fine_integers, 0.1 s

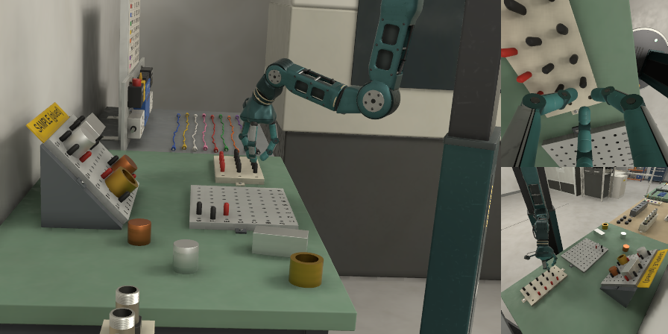R 438 -45 69, 0 1 -100, -92 38 0, 23, tips 0 -20 152, 17 10 153, -17 10 153. Base. Camera -238 1686 499, 36 -90 -24, -92 -38 6
43815,-4489,6922,-17415,26113,74,2340,0,-2028,15247,1699,981,15254,-1742,1006,15273,0,0,0

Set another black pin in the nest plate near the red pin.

44070,-5781,4515,-17418,26124,-54,2359,0,-2022,15249,1658,969,15179,-1733,1001,15277,16,0,-4
